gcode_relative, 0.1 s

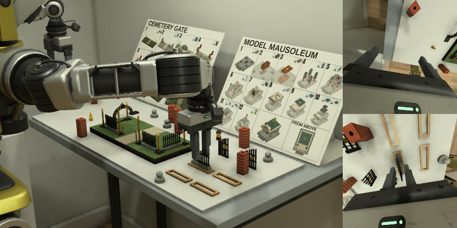R 410 -297 52, 0 0 -100, -100 0 0, 24. L 380 380 151, 0 0 -100, 0 -100 0, 110. Base. Camera -445 -1271 618, 58 74 -33, 78 -63 -3

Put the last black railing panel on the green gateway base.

T1 G91 G1 X-0.2 Y0.1 Z-1.2
